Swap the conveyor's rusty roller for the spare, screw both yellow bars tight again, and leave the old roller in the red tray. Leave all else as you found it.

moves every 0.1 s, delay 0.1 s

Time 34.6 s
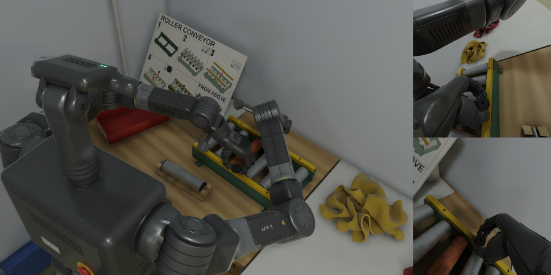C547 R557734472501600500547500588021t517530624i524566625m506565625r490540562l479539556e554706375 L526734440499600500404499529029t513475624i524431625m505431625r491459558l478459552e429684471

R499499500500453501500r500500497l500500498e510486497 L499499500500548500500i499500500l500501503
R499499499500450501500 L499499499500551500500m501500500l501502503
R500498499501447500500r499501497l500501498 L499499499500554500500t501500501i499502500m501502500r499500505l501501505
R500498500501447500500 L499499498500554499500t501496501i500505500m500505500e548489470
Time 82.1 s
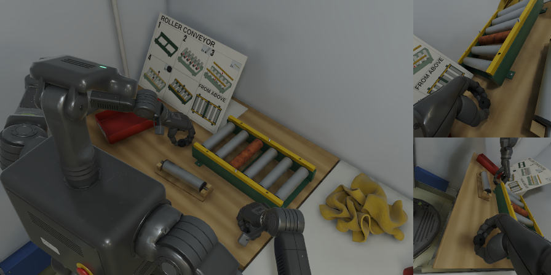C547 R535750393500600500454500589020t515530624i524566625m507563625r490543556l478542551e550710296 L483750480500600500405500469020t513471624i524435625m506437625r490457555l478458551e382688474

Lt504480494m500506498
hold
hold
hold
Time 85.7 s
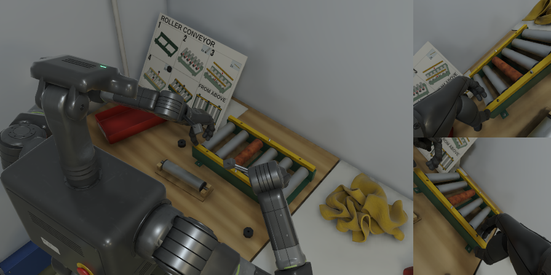C547 R547729414500600500549500587026t515527624i524567626m506567625r490540566l478539559e555720327 L500729464500600500425500433026t515474624i523433626m506432626r490459566l479461559e406685476

R506499512500517500500 L509500489500492500500e520500497
R505505509500514500500 L507505492501494500500
R503512505500508500500 L504512495
R501517503500504499500 L502517496500498500500
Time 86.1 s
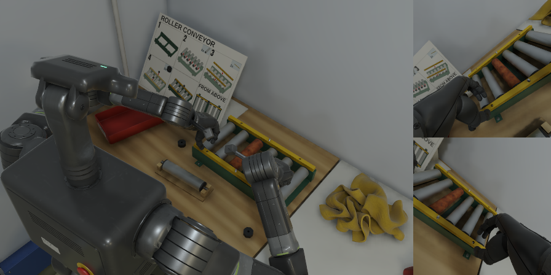C547 R549729419500600500566500575026t515527624i524567626m506567625r490540566l478539559e553723336 L504729460500600500432500427026t515474624i523433626m506432626r490459566l479461559e414685475

R499520500 L500520499
R499518500t500502500i500496500m500497500 L499518499t500497500i500503500m500503500
R499513499500500500500t500504500i500494500m500495500 L499513500t500495500i500505500m500506500
R499508500t500504500i500494500m500495500 L499508499t500495500i500506500
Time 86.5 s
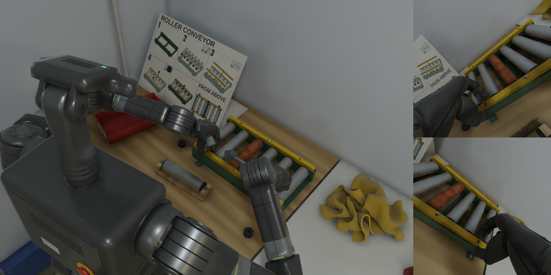C547 R550737419500600500567500574023t515528624i524566626m506566625r490540566l478539559e551725334 L505737460500600500433500426024t515473624i523434626m506434626r490459566l479461559e415689474

Rt500504500i500494500m500495500 L499504500t500495500i500506500m500506500
Rt500503500i500494500m500495500 Lt500496500i500506500m500506500
R499499499t500503500m500495500 Lt500496500i500505500m500506500
Rt499501500i499498499m500496500 Lt500499499i500501499m500501499
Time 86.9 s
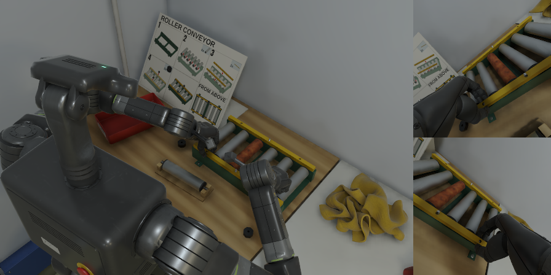C547 R549738419500600500567500574013t516532624i524559626m506559625r490540566l478539559e550725333 L505739460500600500433500426012t515468625i524441626m506441626r490459566l479461559e415691473

Rt500508498i499495498m500497498r500500499l501500499 Lt501490497i499505498m500505497r500500499l500500499
Rt501518494i498490496m499493496r500500497l501500497 Lt502480493i498509496m499509495r500500497l500500497
Rt503525490i497487495m499490494 Lt502475490i498512495m499512494
Rr500500497 Lr500500497l501499497
Ri497486495m500489495r500500497l501500498 Li498513495m500512494r500500497l501499498
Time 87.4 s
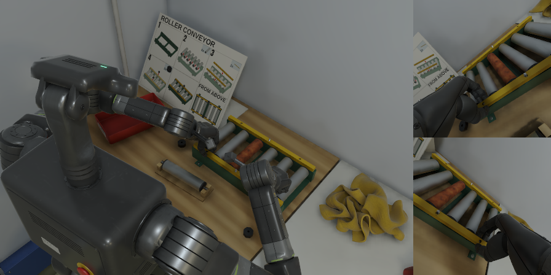C547 R549738419500600500567500574009t515534624i524558625m506558625r490540563l479539557e550725333 L505739460500600500433500426009t515465624i523442625m506442625r490460563l478461557e415691473

Rl501500498 Ll501499498
Rr500500497l500500498 Lr500500497l500500498
Rt502523491m499488494r500500497l500500498
Lr500499497l500500498
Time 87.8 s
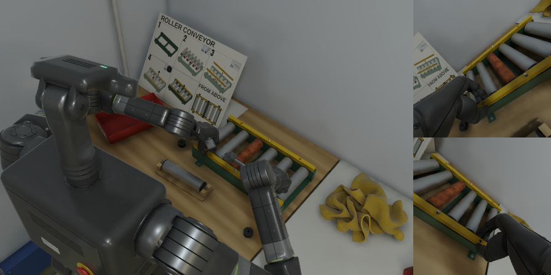C547 R550738419500600500567500574009t515534624i523558626m507558625r490540560l479540555e550725333 L505739460500600500433500426008t515465624i524442625m507442625r490460560l479460554e415691473

R498498499r500501498l500501498
hold
Lm498513494r500499498l500499498
Rr500501499l500501499
R498497499 L498497499
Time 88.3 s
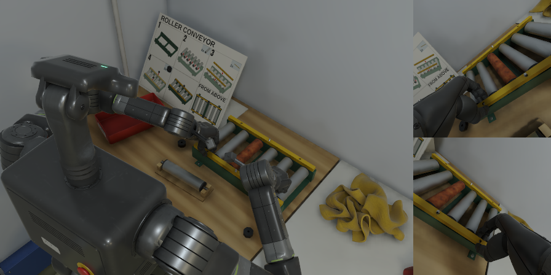C547 R549738419500600500567500574009t515534624i523558626m507558625r490541558l479541552e550725333 L505739460500600500433500426008t515465624i524442625m507442625r490458557l478459551e415691473

R498495499 L499494500
R498489499r499501499l500501499 L499489500
R498483499 L499483500
R499477499 L498478499e501487503
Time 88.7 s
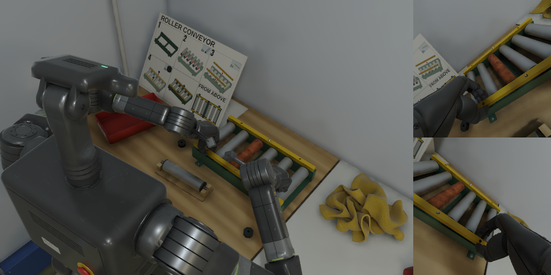C547 R549736419500600500567500574009t515534624i523558626m507558625r490542557l478542551e550725333 L505736460500600500433500426008t515465624i524442625m506442625r490458556l478459551e415690474

R500474498 L499474497e503485503
R503475492 L502476491e509488501
R507481483 L507481483e516493498
R512488471 L513489471e526497494
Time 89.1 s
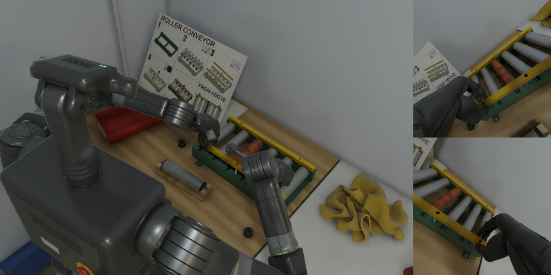C547 R550728417500600500567500574009t515534624i523558626m507558625r490542556l478542551e553723336 L505728458500600500433500426008t515465624i524442625m506442625r490458556l478459551e416685474

R517496459 L518495459e535501489
R521501450 L521501450e542505484
R523503447e493483428 L522503447e545507479
R522504448e484483430 L522505448e545507476
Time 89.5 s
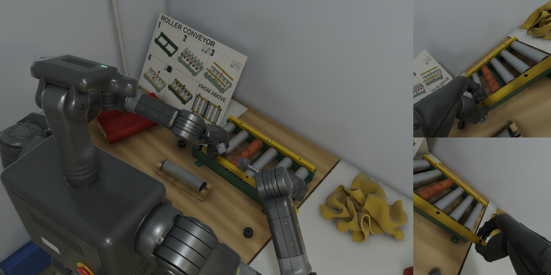C547 R559727400500600500567500574009t515534624i523558626m507558625r490542556l478542551e554716313 L514727440500600500433500426008t515465624i524442625m506442625r490458556l478459551e433686469

R522506449e474488436 L522506449e544507473
R519510455 L519510455
R515518464 L515518464
R510527476 L509527476
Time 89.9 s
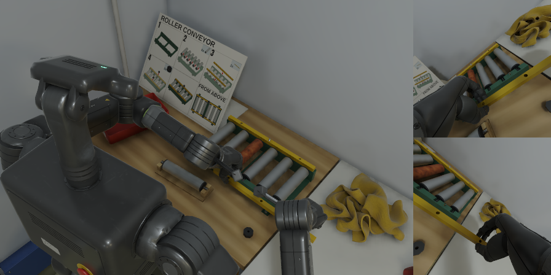C547 R566730384500600500567500574009t515534624i523558626m507558625r490542556l478542551e547714296 L521730424500600500433500426008t515465624i524442625m506442625r490458556l478459551e445688461

R505534487 L505534488
R502536495 L501536496
R500534499 L500534500
R499527500 L499527500500500499500e495519494
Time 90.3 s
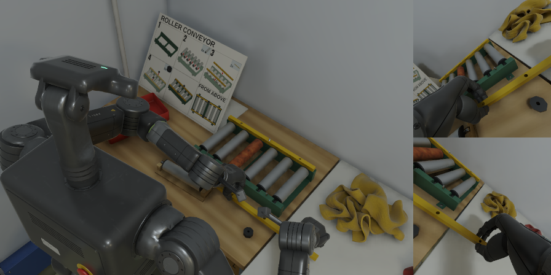C547 R568743379500600500567500574009t515534624i523558626m507558625r490542556l478542551e535718288 L523743419500600500433500426008t515465624i524442625m506442625r490458556l478459551e449695456

R499519501 L500519501e495518494
R499512501 L499513501e495515495
R500507501 L499507501
R499504500 L499504501
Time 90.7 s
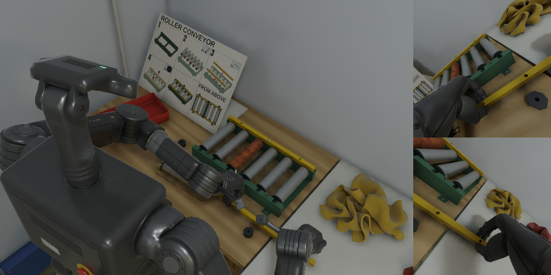C547 R568750379500600500567500574009t515534624i523558626m507558625r490542556l478542551e531720287 L523750419500600500433500426008t515465624i524442625m506442625r490458556l478459551e447702454

hold
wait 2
R500499501
hold
hold
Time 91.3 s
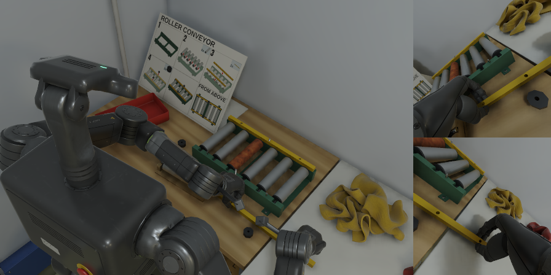C547 R568751379500600500567500574009t515534624i523558626m507558625r490542556l478542551e530720287 L523751419501600500433500426008t515465624i524442625m506442625r490458556l478459551e446702453

hold
L499499502
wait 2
L499499501
Rt502517494i499490496m499491496r500501500 Lt502482494i498510497m499510496r500499500
Rt500506498i500496499m500497499 Lt501494498i499503499m500503499
R499499500500499500500t500499500i500501500m500501500r500499500 Lt500501500i500499500m500499500r500501500
Ri499501500m500501500r500499500 Lt500501500i500499500r500501500
Rt500499500i499502500m500502500 Lt500501500i500498500m500498500
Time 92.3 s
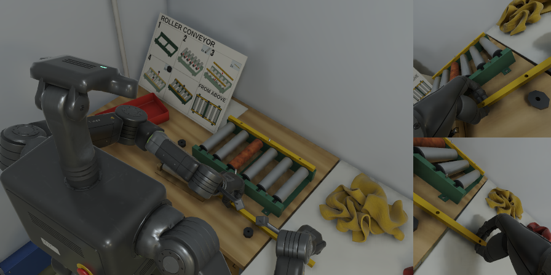C547 R568751379500600500567500574012t516532624i524559626m507559625r490542556l478542551e530720287 L523751419501600500433501426012t515467624i524441625m506440626r490458556l478459551e446702454

Rt500498500i499502500m500502500 Lt500502500i500498500m500498500
R500498501i500502500m500502500
R500495501t500494500i500507500m500506500r500499502l500499501 L500495500t500505500i500494500m500494500r500501502l500501501
R500490501500501500500t500496500r500499506l501498505 L500490500r500501506l501502505
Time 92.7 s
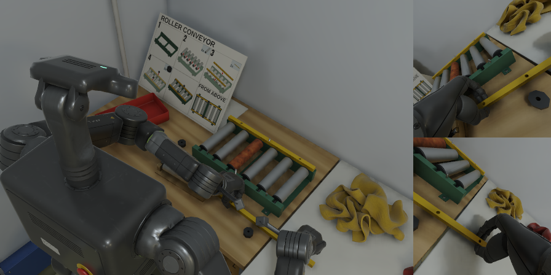C547 R568751379500600500567500575016t516530624i523561626m507561625r490542556l478542551e530720287 L523751419501600500433501426016t515469624i524438626m506438626r490458556l478459551e446702454

R499480501i500505499l500498503 L500480500r500501505l500501504
R499472502l501498505 L499472501l501502504
R499466506r500500502l501499504 L499466506r500500502l500501504
R498466514r500500502 L498466514r500500502e500481511
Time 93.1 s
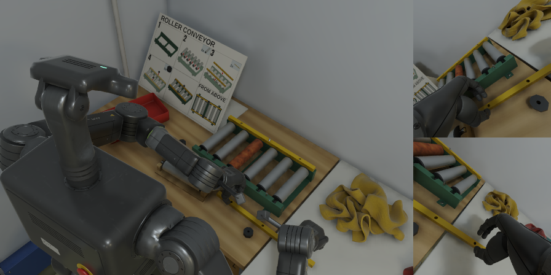C547 R568743379500600500567500574025t516527624i523567625m507566625r490541562l478539556e533719288 L523743419501600500433501426024t515473624i524433626m506433626r490460561l479461556e447700454

R498470527r500500502 L497471528r500500502l500499503
R496476541r500500502l500500502 L497477541r500500502l501500502
R496483552r500500502 L496485553r500500502
R495488559 L495488560r500500502
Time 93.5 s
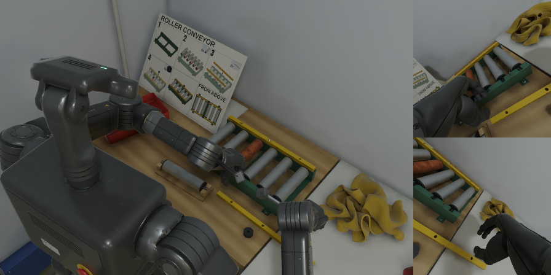C547 R567732392500600500567500574025t515527624i523567625m507566625r490541565l479539559e550715302 L522732433501600500433501426025t515473624i524433626m506433626r490460564l479461560e441693462

R495490563i500499500 L494490563e470487522
R494490564 L495490562e472486519
R495489564 L495490562
R496489562i500501500m500501500 L496491561t500501500i500499500
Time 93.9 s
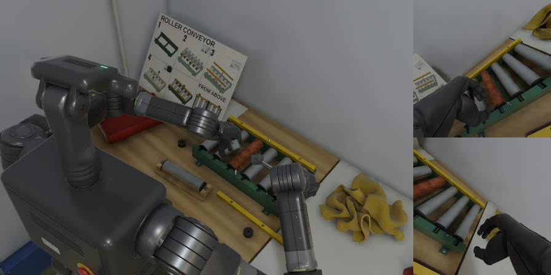C547 R565730413500600499567501574025t515527624i523567625m507566625r490541566l479539560e556718323 L521729454500600500433500426025t515473624i524433626m506433626r490460566l479461560e433689468

R502490560 L502491560
R509492556 L509493557
R520496552 L520496552
R529499548 L528499547e522491493
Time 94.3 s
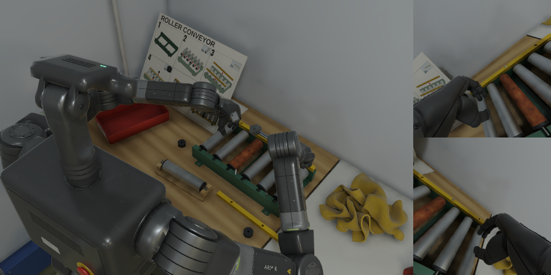C547 R567727436500600499567501574026t515527624i523568625m507567625r490541566l479539560e556718348 L522727477500600500433500426026t515474624i524432626m506433626r490460566l479461560e427686471

R531504540 L531504539e528492490
R527508530 L527508530
R518515518 L517515518
R510518509 L509518509
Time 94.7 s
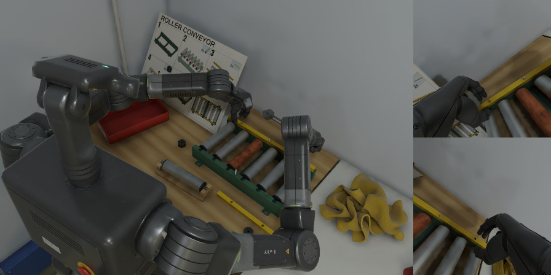C547 R577729451499600499567501574026t515527624i523568625m507567625r490541566l479539560e555714361 L533729491500600500433500426026t515474624i524432626m506433626r490460566l479461560e436683468

R503521502 L502520503
R500519500t500502500i500498500m500497500 L500519500t500498500i500503500m500504499
R499514500t500504500i500496500m500495500 L499514499t500496500i500506500m500506499
R499509500m500495500 L499509499t500496500
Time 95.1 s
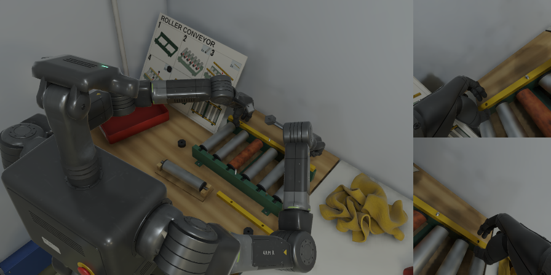C547 R579737452500600500567500574024t516528624i523567625m507566625r490541566l479539560e554716361 L535737493500600500433500426024t515473624i524434626m506435625r490460566l479461560e438686466

Rt499503500i500496500m500494500 L499504500t500496500i500506500m500505500
Rt499503500i500496500m500494500 Lt500496500i500506500m500504500
Rt500503500i500496500m500494499 Li500506500m500504500
Rt500503500i500496500m499499499 Lt500496500m500504500
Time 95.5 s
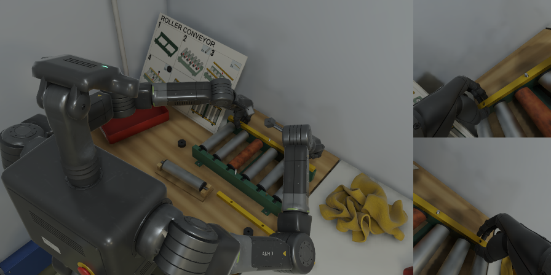C547 R579738452500600500567500574014t515532624i523562625m507559626r490541566l479539560e553717360 L535739493501600500433500426012t515469624i524441626m506441625r490460566l479461560e438688466

Rt500499500i500496500 Lt500492497i499504498m500503498l500499499
Rt501500500i500499500m499498499 Lt501482494i498508496m499507496r500500497l500500498
Rt501509498i499497499m500493498r500500499l500500499 Lt503475490i497512495m499510494l501500497
Rt502519494i499492497m500489496r500500497l501500497 Lt503477491l501500497
